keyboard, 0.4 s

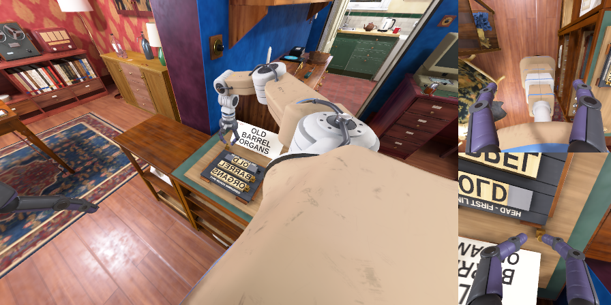R -2 531 601, 0 100 -2, -93 1 36, 24, tips 0 -21 146, 0 20 146. L -295 272 63, 0 100 0, 53 0 85, 126, tips 0 75 146, 0 -74 147. Base. Head -58 45. Camera 611, 0 71 70, 100 0 0

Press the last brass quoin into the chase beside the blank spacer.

R> a7 f5 w14 e5 x1 L> d1
